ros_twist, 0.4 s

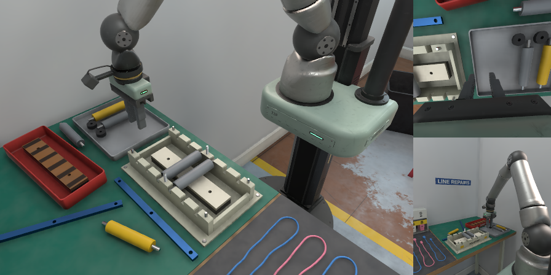R 488 -192 69, 0 1 -100, 1 -100 -1, 29. Base. Camera 786 392 539, -52 -57 -64, -73 68 -1

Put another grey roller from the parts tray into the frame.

twist: {linear: {x: -0.006, y: -0.229, z: -0.028}, angular: {x: -0.01, y: -0.01, z: 0.00}}
gripper: {position: 0.029}
cmd_vel: {linear: {x: 0.000, y: 0.000}, angular: {z: 0.000}}
